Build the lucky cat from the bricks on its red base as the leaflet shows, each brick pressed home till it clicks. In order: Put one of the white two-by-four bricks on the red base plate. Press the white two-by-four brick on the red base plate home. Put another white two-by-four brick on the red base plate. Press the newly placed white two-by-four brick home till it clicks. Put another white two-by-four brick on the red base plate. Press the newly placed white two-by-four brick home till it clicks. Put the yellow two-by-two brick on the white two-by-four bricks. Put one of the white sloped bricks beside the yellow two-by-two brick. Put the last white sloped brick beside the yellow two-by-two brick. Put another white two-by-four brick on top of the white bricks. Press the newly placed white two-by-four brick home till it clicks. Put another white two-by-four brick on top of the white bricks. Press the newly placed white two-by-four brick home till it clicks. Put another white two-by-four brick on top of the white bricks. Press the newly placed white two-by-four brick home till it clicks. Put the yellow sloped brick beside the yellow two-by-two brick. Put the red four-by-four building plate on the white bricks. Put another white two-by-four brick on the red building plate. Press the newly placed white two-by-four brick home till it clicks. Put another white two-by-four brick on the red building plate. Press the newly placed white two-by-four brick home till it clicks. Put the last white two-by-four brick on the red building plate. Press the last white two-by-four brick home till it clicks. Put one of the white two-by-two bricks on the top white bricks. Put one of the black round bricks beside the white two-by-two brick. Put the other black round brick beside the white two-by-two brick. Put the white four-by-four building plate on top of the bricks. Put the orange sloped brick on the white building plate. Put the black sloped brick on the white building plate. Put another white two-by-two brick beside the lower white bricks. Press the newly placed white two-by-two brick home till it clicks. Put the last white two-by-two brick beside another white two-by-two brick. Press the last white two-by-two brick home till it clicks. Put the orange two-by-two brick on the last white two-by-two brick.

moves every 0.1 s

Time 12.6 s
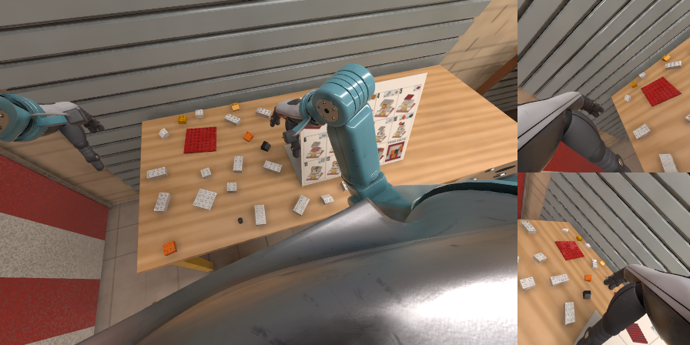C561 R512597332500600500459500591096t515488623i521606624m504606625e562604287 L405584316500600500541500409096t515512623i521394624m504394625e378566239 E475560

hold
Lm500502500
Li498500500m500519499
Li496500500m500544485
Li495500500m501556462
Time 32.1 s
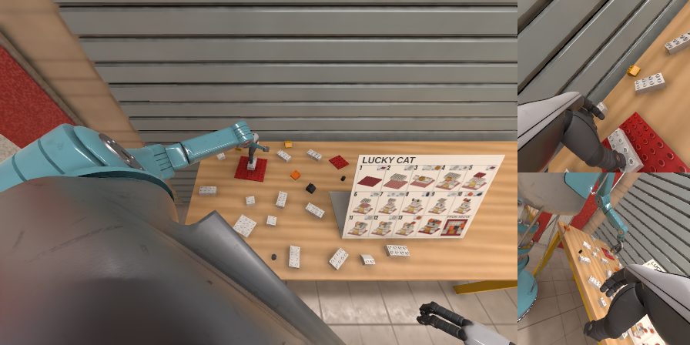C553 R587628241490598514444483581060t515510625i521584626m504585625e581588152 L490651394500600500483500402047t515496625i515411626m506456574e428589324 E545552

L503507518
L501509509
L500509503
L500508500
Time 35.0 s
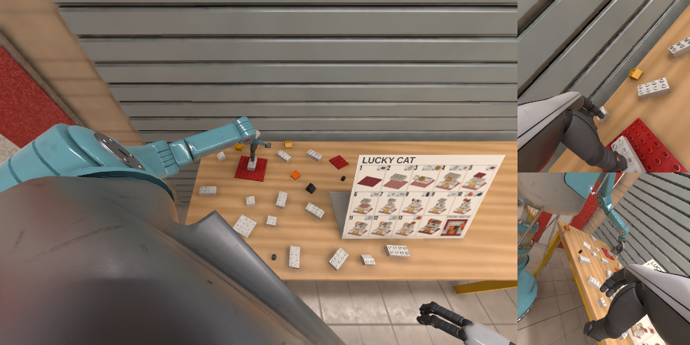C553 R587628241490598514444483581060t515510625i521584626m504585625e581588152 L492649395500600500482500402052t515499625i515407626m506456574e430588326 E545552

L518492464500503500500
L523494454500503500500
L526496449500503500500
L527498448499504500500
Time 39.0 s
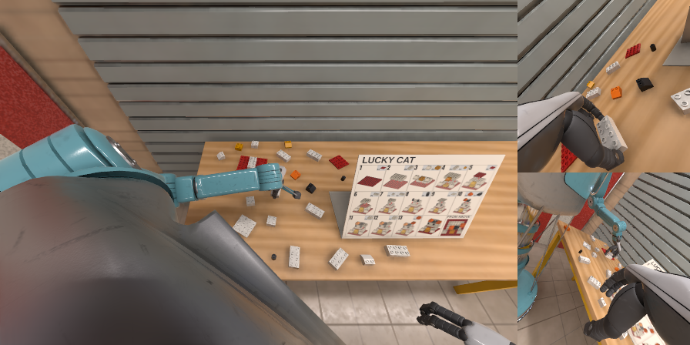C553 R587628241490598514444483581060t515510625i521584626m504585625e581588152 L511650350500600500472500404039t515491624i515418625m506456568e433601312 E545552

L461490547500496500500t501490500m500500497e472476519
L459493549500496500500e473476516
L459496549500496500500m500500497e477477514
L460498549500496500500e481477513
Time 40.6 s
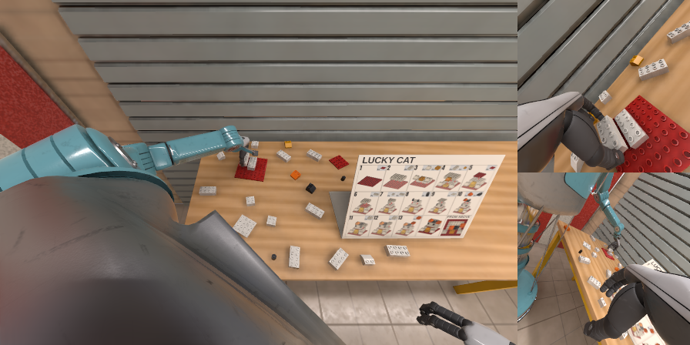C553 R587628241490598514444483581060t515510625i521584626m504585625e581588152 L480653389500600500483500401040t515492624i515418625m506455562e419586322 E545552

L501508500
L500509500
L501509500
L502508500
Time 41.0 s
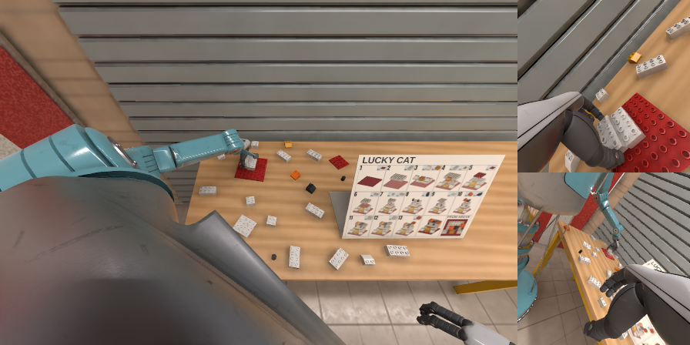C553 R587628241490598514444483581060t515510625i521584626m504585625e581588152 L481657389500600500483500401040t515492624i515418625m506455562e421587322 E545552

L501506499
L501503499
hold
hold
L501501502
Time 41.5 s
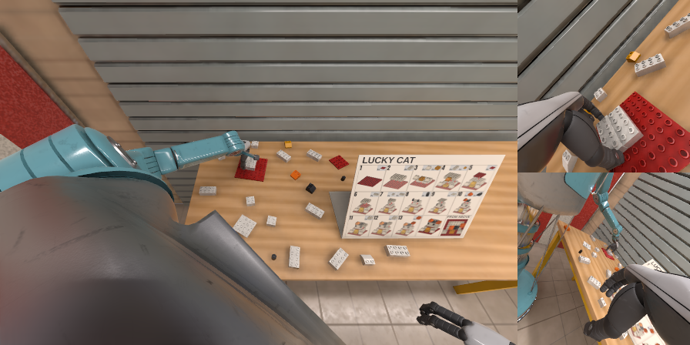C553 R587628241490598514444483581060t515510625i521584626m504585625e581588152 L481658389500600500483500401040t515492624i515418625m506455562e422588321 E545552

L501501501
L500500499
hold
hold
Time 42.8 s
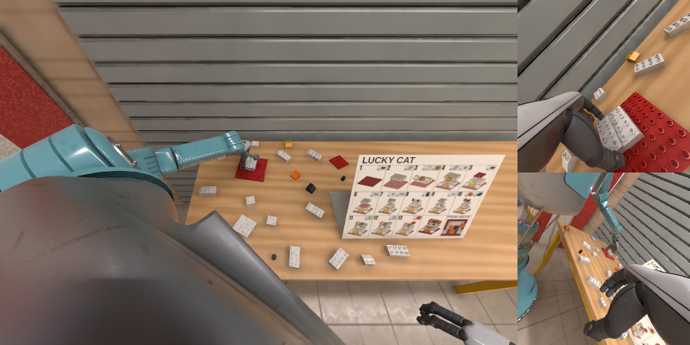C553 R587628241490598514444483581060t515510625i521584626m504585625e581588152 L481658389500600500483500401046t515496624i515414625m506455562e422588321 E545552

Lt500499500i500497500m500501506
Lt500499500m500499507
Lm500500506
Lm500500506
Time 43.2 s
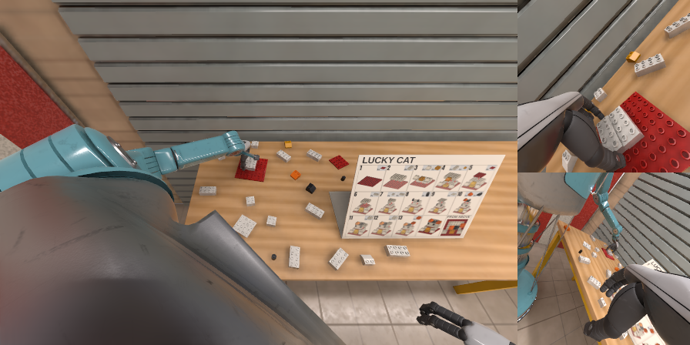C553 R587628241490598514444483581060t515510625i521584626m504585625e581588152 L481658389500600500483500401048t515496624i515411625m506455569e422588321 E545552

hold
hold
L500494500
L500484500
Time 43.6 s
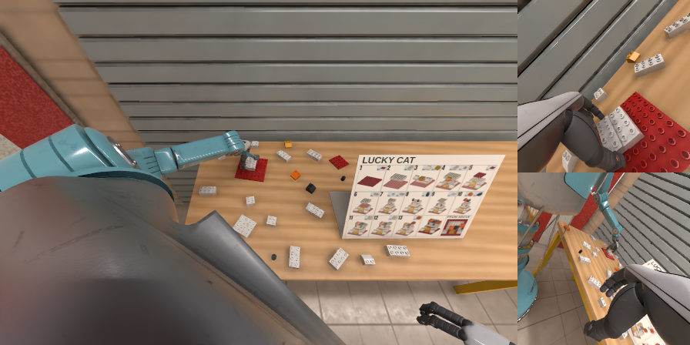C553 R587628241490598514444483581060t515510625i521584626m504585625e581588152 L481657389500600500483500401048t515496624i515411625m506456574e421588321 E545552

L501481507
L502485519
L503494525
L503503521
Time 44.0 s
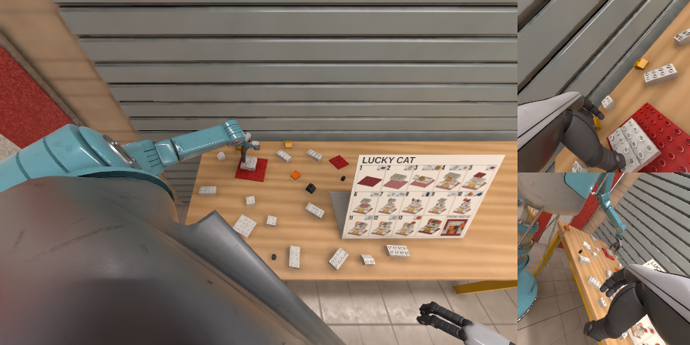C553 R587628241490598514444483581060t515510625i521584626m504585625e581588152 L482651396500600500483500401048t515496624i515411625m506456574e423586325 E545552

L503509512
L501509506
L500508502
L500508500
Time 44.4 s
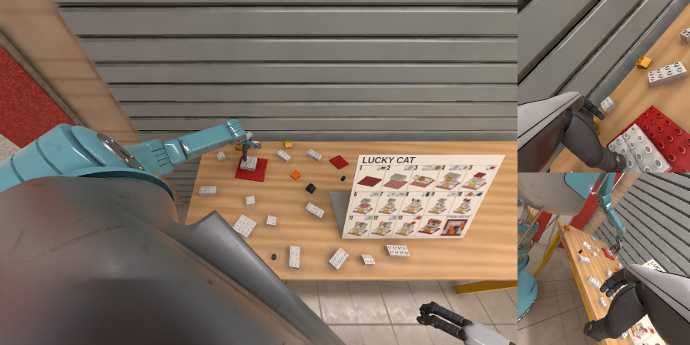C553 R587628241490598514444483581060t515510625i521584626m504585625e581588152 L483654400500600499483500401049t515497624i515411625m506456574e428587326 E545552

L499511499
L498514498t501497500
L498515498
L497518497t501494500
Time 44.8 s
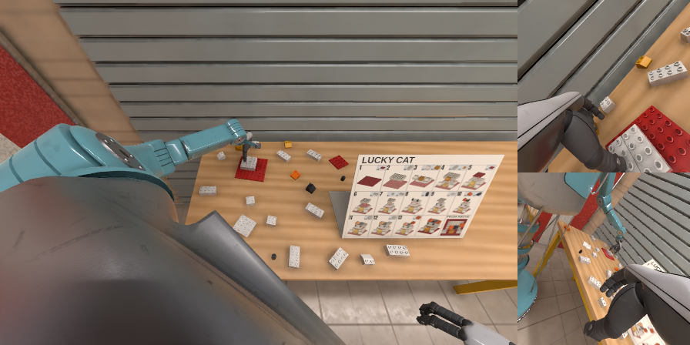C553 R587628242490598515444482581060t515510625i521584626m504585625e581588152 L483655400501600499483499402051t514499624i515411625m506456574e429587327 E545552

L498520497t502493501
L499522496
L497523496t502493501
L494523496t503492501
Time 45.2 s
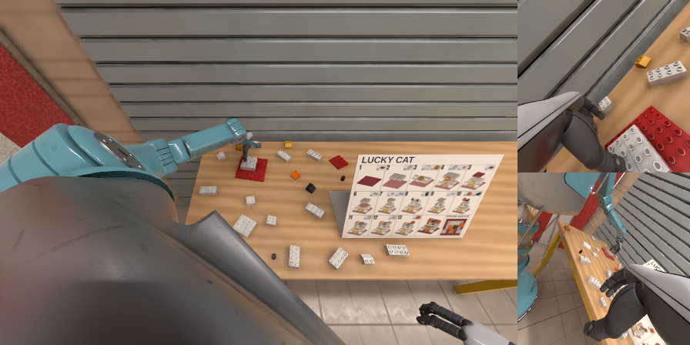C553 R587628242490598515444482581060t515510625i521584626m504585625e581588153 L483656401501600497482497402051t513499624i515411625m506456574e430587328 E545552

L493523496t503491501
Lt503490501
L496519496
L498513496t502490501
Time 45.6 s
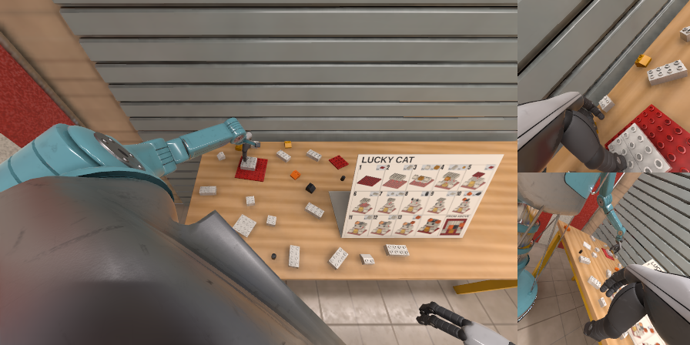C553 R587628242490598515444482581060t515510625i521584626m504585625e581588153 L482656401501600496483496402050t515498624i515411625m506456574e429587328 E545552

L499506497t502490501
L500499498t502490501
L500493499
L501488500t501494501e492495501
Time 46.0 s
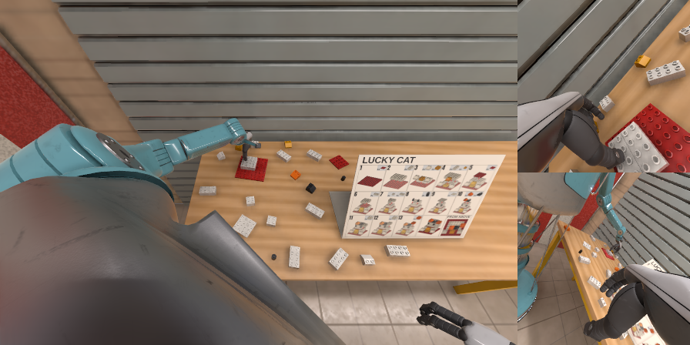C553 R587628241490598514444483581060t515510625i521584626m504585625e581587152 L482654399500600498483498402041t517489625i515411625m506456574e428587326 E545552

L500489500t499504500
Lt498507499
Lt498507499
L500500500
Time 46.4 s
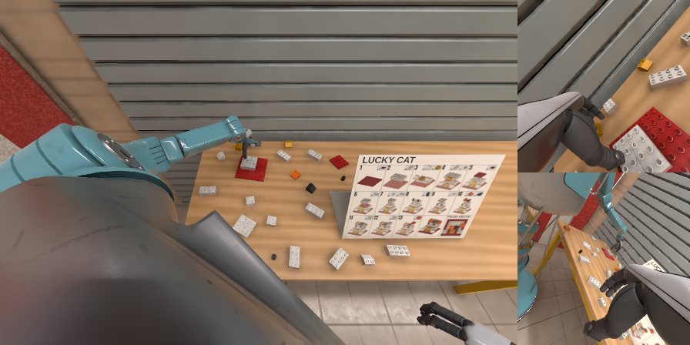C553 R587627241490598514444483581060t515510625i521584626m504585625e581587152 L482651399500600500483500401045t516494624i515411625m506456574e426585327 E545552

hold
L502498496t500505500i501496500
L507495490
L515492480500502500500
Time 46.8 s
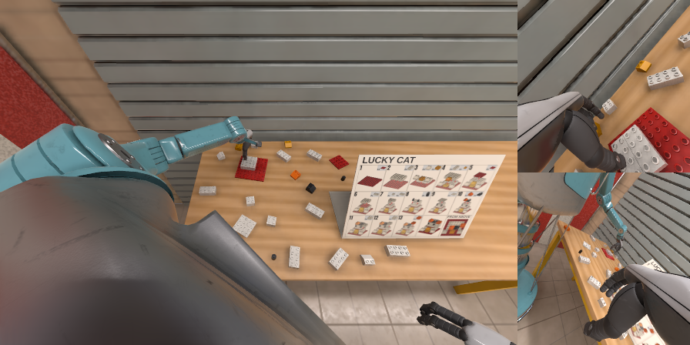C553 R587627241490598514444483581060t515510625i521584626m504585625e581587152 L484650397500600500483500401051t515498624i515408625m506456574e425585326 E545552

L523492468500504500500i500499500
L529494458500506500500
L533495452500508500500
L535497449500509500500
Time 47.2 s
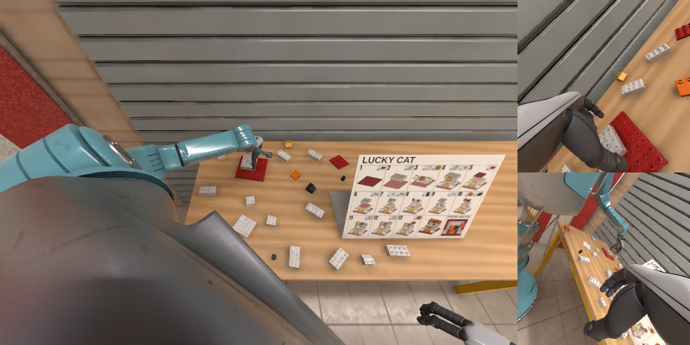C553 R587628241490598514444483581060t515510625i521584626m504585625e581587152 L495647380500600500475500403053t515499624i515407625m506456574e424589323 E545552

L536498449499509500500e509511492
L536498449499510500500e513512493
L536498449500510500500e516514491
L536499448500510500500
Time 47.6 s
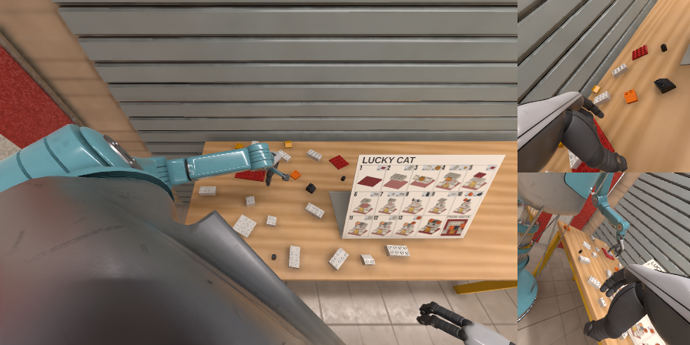C553 R587628241490598514444483581060t515510625i521584626m504585625e581588152 L510646358500600500461500408053t515499624i515407625m506456574e429594319 E545552

L536499449499510500500
L536500449499510500500
L536500450500510500500
L536500449500510500500e528514487
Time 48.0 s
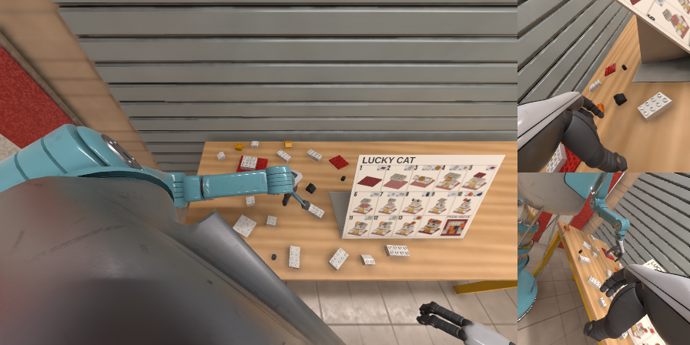C553 R587628241490598514444483581060t515510625i521584626m504585625e581588152 L526646336500600500448500415053t515499624i515407625m506456574e439602312 E545552

L536500449500510500500
L536500449500510500500
L535501449499510500500
L536502449499510500500
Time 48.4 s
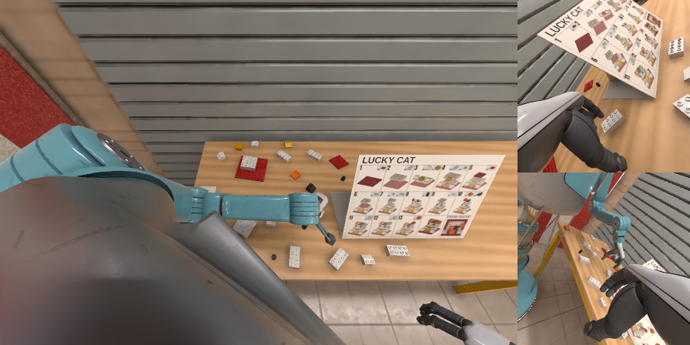C553 R587628241490598514444483581060t515510625i521584626m504585625e581587152 L541646314500600500436500423053t515499624i515407625m506456574e452607305 E545552

L536503449500509500500e535506480
L534504452500508500500e533504481
L530505457500507500500e529502480
L524506466e523501482
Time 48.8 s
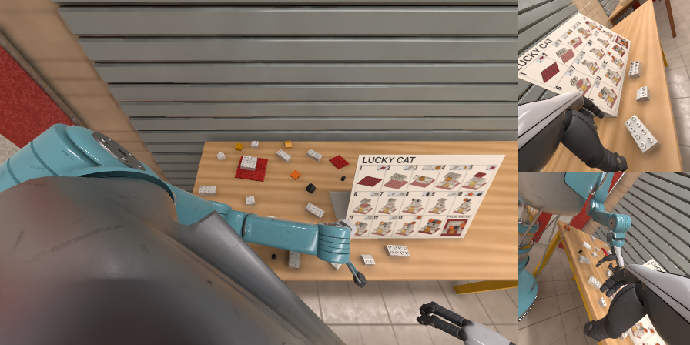C553 R587628241490598514444483581060t515510625i521584626m504585625e581587152 L555648294499600500427499431053t515499624i515407625m506456574e467609296 E545552

L516507477500502499500
L508506488
L502503495
L500501499
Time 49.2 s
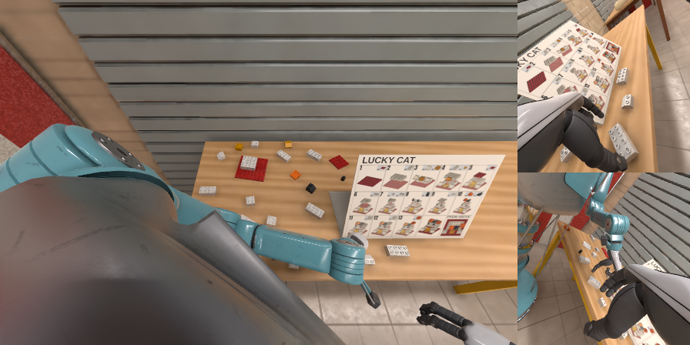C553 R587628241490598514444483581060t515510625i521584626m504585625e581588152 L559650287500600500426500433053t515499624i515407625m506456574e471609292 E545552

hold
hold
L499507501499500500500
L498514501
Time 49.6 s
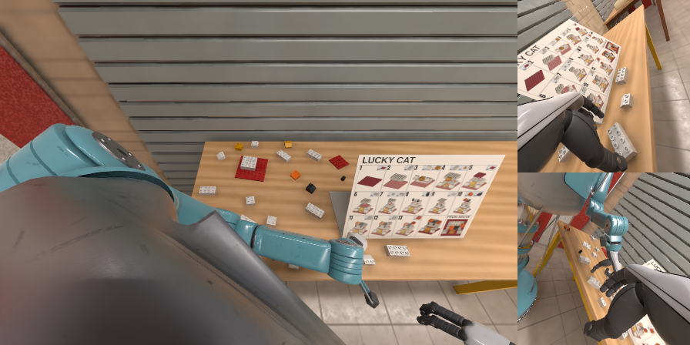C553 R587628241490598514444483581060t515510625i521584626m504585625e581588152 L559652287500600499426500433053t515499624i515407625m506456574e471609292 E545552

L498518500
L499519500
L500517500
L500513500
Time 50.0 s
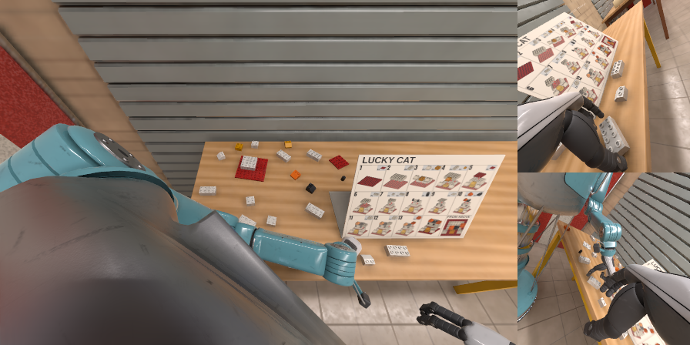C553 R587628241490598514444483581060t515510625i521584626m504585625e581588152 L559659287500600499426499433053t515499624i515407625m506456574e469610291 E545552

L500508500
hold
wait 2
Lt500494500i500506500
Lt500488500i500512500
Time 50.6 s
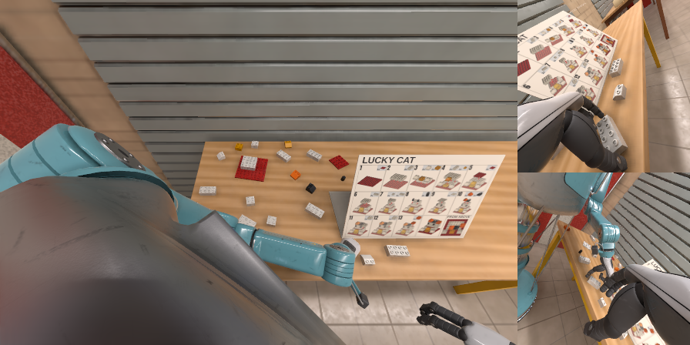C553 R587628241490598514444483581060t515510625i521584626m504585625e581588152 L559660287500600499426500433052t515499624i515408625m506456574e469610290 E545552

Lt500487500i500513500
Lt500488500i500512500
Lt500499500i500502500
Lt500495500i500506500m500500499
Lt501492500i501509500m500500497
hold
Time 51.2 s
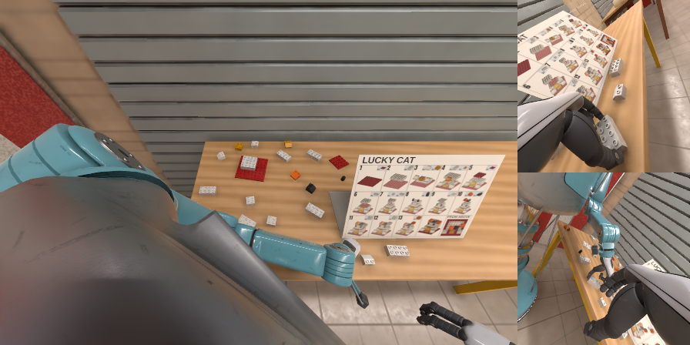C553 R587628241490598514444483581060t515510625i521584626m504585625e581588152 L559660287500600499426500433040t515491624i515417625m506456573e469610290 E545552

L500494500t501490500i501510500m500500497
L500485500m500500497
L496479506m500500497
L489478517500499500500t500490499m500500497e490498515
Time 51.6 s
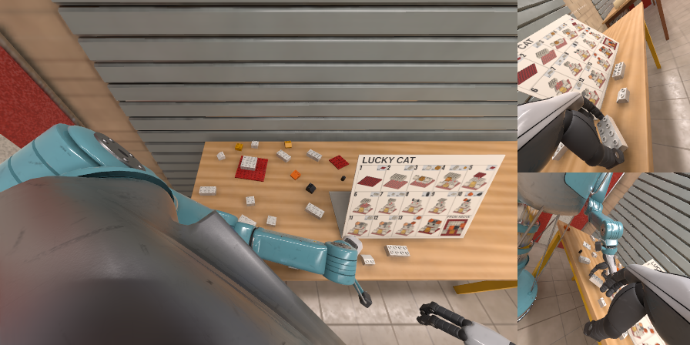C553 R587628241490598514444483581060t515510625i521584626m504585625e581588152 L558655288500600499426500433039t516491625i515417626m506456569e469610292 E545552

L480482531500496500500e482497521
L472487545500492500500m500500497e474497524
L467492552500490501500e470496524
L465495554500489501500e469494522
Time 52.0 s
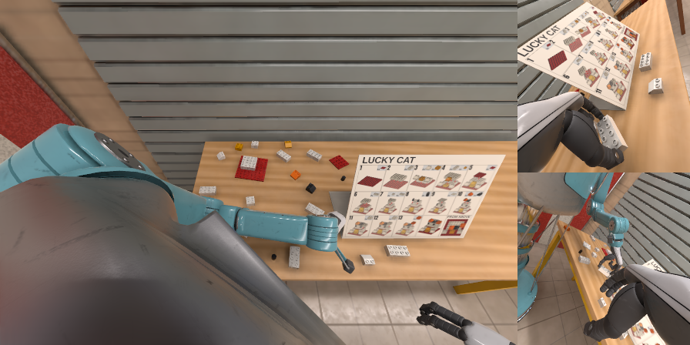C553 R587628241490598514444483581060t515510625i521584626m504585625e581588152 L547649306500600499433500426039t515491624i515417626m506456565e459608301 E545552

L466496553500489500500m500499497e469492520
L466496554500488500500e471490519
L465497554501488501500e472489518
L465498554501488500500e474488517
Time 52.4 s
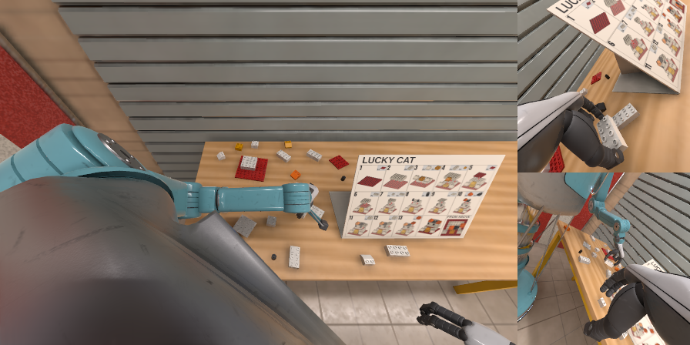C553 R587628241490598514444483581060t515510625i521584626m504585625e581588152 L533647329500600499447499415040t515491624i515417626m506455563e446604310 E545552

L466498554500488500500e476487516
L466498554500488500500e478486515
L466499553501488501500
L465500553501488501500
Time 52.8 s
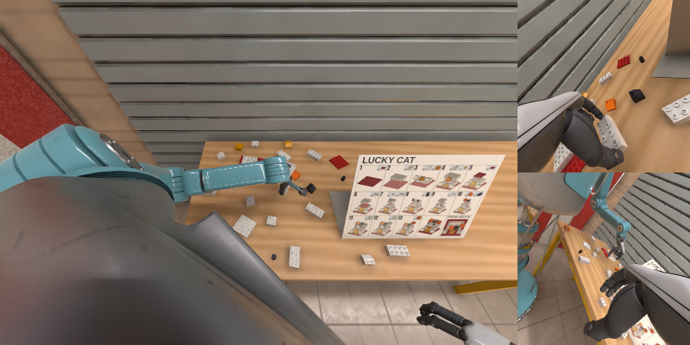C553 R587628241490598514444483581060t515510625i521584626m504585625e581588152 L518647352500600500462500407040t515491624i515417626m506455563e436598316 E545552

L466501554500489500500
L466501554500489500500
L467502551501490500500
L470504546501492500500e494488511
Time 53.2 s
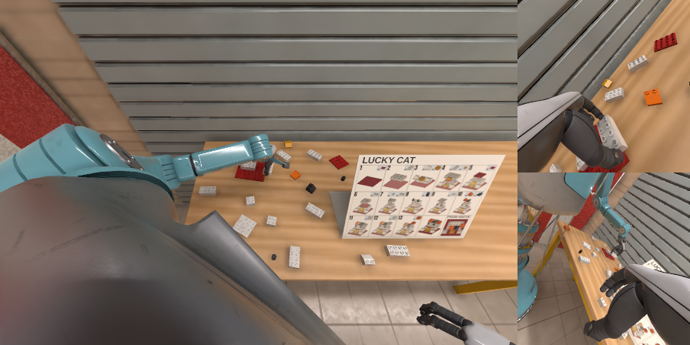C553 R587628241490598514444483581060t515510625i521584626m504585625e581588152 L504647375500600500478500403040t515491624i515417626m506455563e431593321 E545552

L477507536500494500500
L486510523
L493509510
L498505503501500500500
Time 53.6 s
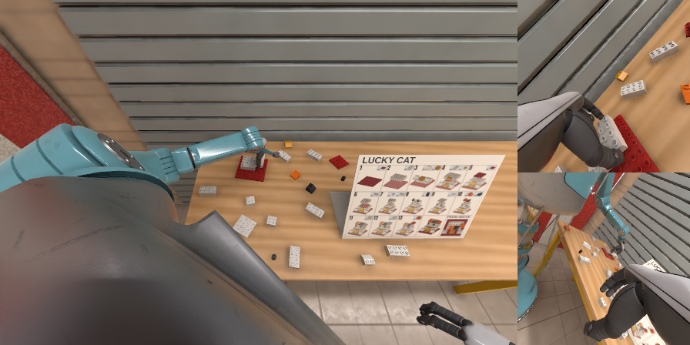C553 R587628241490598514444483581060t515510625i521584626m504585625e581588152 L497651385500600499483499401040t515491624i515417626m506455563e431591323 E545552

hold
hold
hold
L501503500
